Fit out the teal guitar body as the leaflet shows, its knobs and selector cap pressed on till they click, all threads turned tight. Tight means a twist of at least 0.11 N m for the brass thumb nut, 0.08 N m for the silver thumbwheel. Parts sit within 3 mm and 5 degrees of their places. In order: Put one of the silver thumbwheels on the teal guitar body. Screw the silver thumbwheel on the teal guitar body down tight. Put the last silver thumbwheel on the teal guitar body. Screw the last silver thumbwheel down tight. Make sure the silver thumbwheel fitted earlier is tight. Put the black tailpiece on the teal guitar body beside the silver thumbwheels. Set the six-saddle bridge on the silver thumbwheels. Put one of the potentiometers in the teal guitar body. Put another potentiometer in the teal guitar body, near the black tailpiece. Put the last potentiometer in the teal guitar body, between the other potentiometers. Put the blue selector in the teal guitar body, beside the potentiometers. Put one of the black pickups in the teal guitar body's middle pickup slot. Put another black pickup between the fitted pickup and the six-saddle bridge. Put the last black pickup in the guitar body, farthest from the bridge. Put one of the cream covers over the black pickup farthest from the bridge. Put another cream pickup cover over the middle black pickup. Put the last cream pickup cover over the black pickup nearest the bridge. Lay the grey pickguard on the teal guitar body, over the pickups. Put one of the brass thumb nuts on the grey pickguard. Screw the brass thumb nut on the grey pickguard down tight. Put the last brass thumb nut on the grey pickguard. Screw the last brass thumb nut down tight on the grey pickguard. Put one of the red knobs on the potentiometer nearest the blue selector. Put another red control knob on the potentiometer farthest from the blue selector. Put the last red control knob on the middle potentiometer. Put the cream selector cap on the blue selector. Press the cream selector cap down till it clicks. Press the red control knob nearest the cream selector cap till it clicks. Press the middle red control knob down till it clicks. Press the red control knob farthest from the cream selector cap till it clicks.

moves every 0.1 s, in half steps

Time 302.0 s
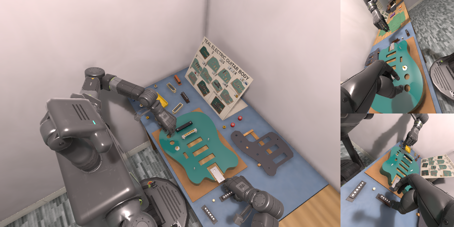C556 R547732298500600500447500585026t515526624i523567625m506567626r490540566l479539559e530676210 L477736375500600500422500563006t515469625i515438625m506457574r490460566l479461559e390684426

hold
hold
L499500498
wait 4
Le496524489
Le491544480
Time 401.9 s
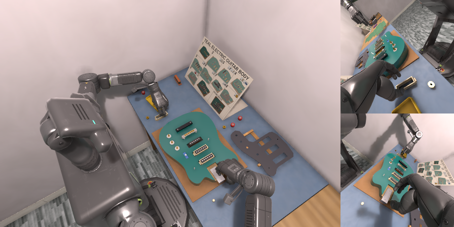C556 R539718311500600500447500585027t515525624i523567626m506568625r490541566l478539559e535676218 L464750418500600500450500586031t515476625i523431626m506430625r490460566l479461559e382689422

hold
hold
L499510498t500501500i500499500m500499500
L499522498502502499500
L501530497
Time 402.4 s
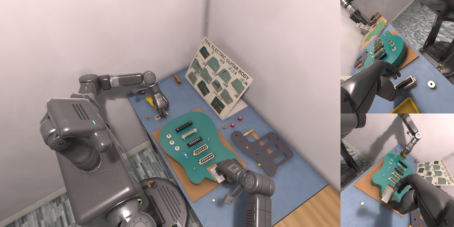C556 R539718311500600500447500585027t515525624i523567626m506568625r490541566l478539559e535676218 L464752417500600500450500587032t515477625i523430626m506430625r490460566l479461559e382690422

L503530497502502499500
L501528497500502500500
L499524498
L499518498
L502510499
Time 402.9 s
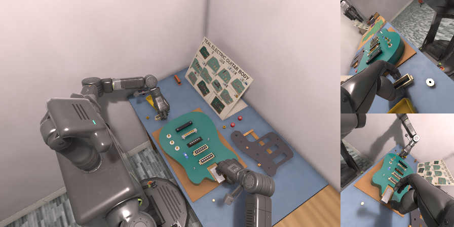C556 R539718311500600500447500585027t515525624i523567626m506568625r490541566l478539559e535676218 L465760417500600500451500587032t515477625i523430626m506429625r490460566l479461559e384694420

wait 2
L499498498
hold
Lt500496500i500504500m500503500
Lt500494500i500506500m500505500
Li500506500m500505500
Lt500495500i500507500m500505500
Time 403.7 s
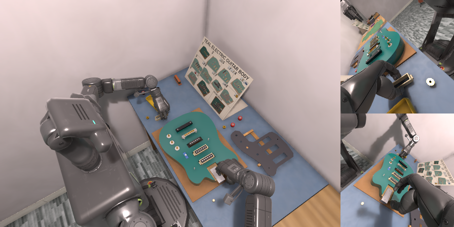C556 R539718311500600500447500585027t515525624i523567626m506568625r490541566l478539559e535676218 L465760417500600500451500587023t515472625i523435626m506433625r490460566l479461559e384694420

Lt500495500i500507500m500505500
Lt500500499i500501500m500505500
Lt500497499i500503499m500501499
Lt501491497i499505498m500502498r500500499l500500499
L500496500t501488497i499506498m500502498r500500497l501500497
